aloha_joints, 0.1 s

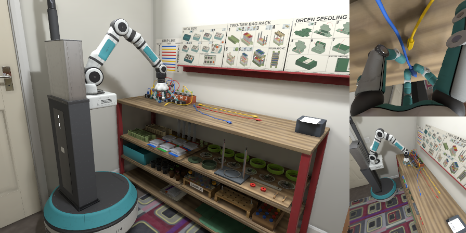R joints 12 27 108 2 43 146, 568 -96 818, 4 0 -100, -94 -35 -4, 26, tips 0 -20 133, 113 -37 129, 13 17 135, -13 17 135, -113 -36 129. Torso joints 563. Base. Camera -622 -1312 1173, 71 65 -27, 68 -74 2
[0.215, 0.468, 1.893, 0.030, 0.742, 2.553, 0.16, 0.000, -0.020, 0.133, 0.113, -0.037, 0.129, 0.013, 0.017, 0.135, -0.013, 0.017, 0.135, -0.113, -0.036, 0.129, 0.563, 0.000, 0.000, 0.000]

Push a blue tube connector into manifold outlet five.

[0.215, 0.436, 1.881, 0.028, 0.787, 2.554, 0.06, 0.000, -0.018, 0.132, 0.112, -0.037, 0.129, 0.007, 0.015, 0.131, -0.007, 0.016, 0.132, -0.112, -0.036, 0.129, 0.563, 0.000, 0.000, 0.000]
